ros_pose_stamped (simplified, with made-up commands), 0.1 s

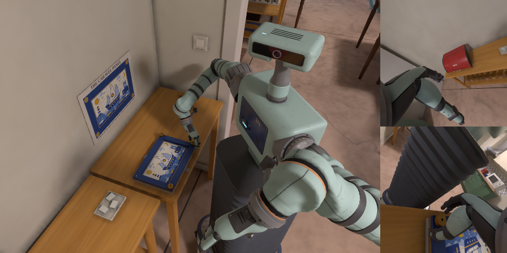R 194 -300 48, 0 0 -100, -20 98 0, 50, tips 12 8 104, 18 71 105, 3 70 105. L 377 414 575, 0 0 -100, -100 0 0, 81, tips 13 10 103, 18 -89 104, 3 -90 105. Base. Camera 511 601 1092, -23 -68 -70, -95 31 0
right_pose: {position: {x: 0.1935, y: -0.3004, z: 0.0478}, orientation: {x: -0.099, y: 0.995, z: 0.001, w: 0.002}}
right_gripper: {position: 0.0498}
right_thumb: {thumb_x: 0.0122, thumb_y: 0.0082, thumb_z: 0.1044}
right_index: {index_x: 0.0182, index_y: 0.0708, index_z: 0.1049}
right_middle: {middle_x: 0.0033, middle_y: 0.0703, middle_z: 0.1053}
left_pose: {position: {x: 0.3767, y: 0.4140, z: 0.5753}, orientation: {x: -0.707, y: 0.707, z: -0.001, w: 0.000}}
left_gripper: {position: 0.0806}
left_thumb: {thumb_x: 0.0127, thumb_y: 0.0104, thumb_z: 0.1033}
left_index: {index_x: 0.0178, index_y: -0.0891, index_z: 0.1042}
left_middle: {middle_x: 0.0034, middle_y: -0.0896, middle_z: 0.1052}
base: {forward: 0.0000, left: 0.0000, turn_left: 0.000}

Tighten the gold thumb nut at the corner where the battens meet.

right_pose: {position: {x: 0.1934, y: -0.3005, z: 0.0484}, orientation: {x: -0.293, y: 0.956, z: 0.001, w: 0.002}}
right_thumb: {thumb_x: 0.0123, thumb_y: 0.0083, thumb_z: 0.1045}
right_index: {index_x: 0.0182, index_y: 0.0705, index_z: 0.1050}
right_middle: {middle_x: 0.0034, middle_y: 0.0703, middle_z: 0.1052}
left_pose: {position: {x: 0.3765, y: 0.4140, z: 0.5754}, orientation: {x: -0.707, y: 0.707, z: -0.001, w: 0.000}}
base: {forward: 0.0001, left: 0.0000, turn_left: 0.000}
